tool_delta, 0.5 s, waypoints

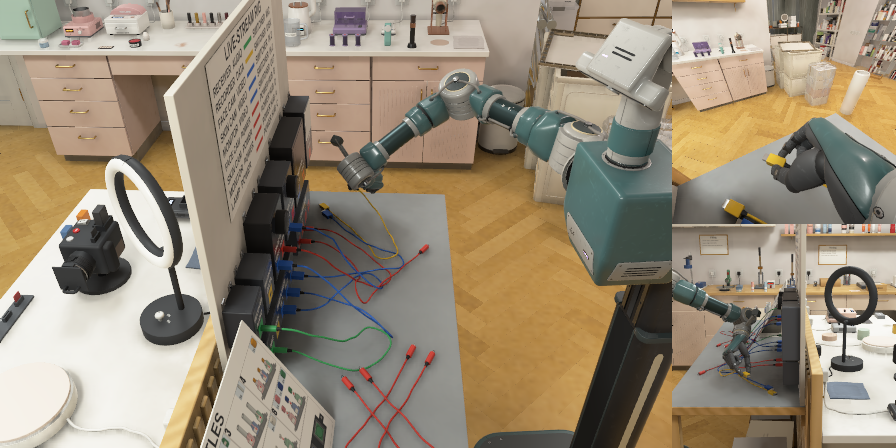R 29 889 1430, -36 80 47, 79 -1 62, 4, tips 18 34 124, 16 61 126, 7 45 62, -10 43 56, -22 42 51. Base. Camera 972, -2 58 81, 100 3 0

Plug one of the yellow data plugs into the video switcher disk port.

R423484409516498479496t502524491i504476489m500499501r500500500l500500500 B500500500
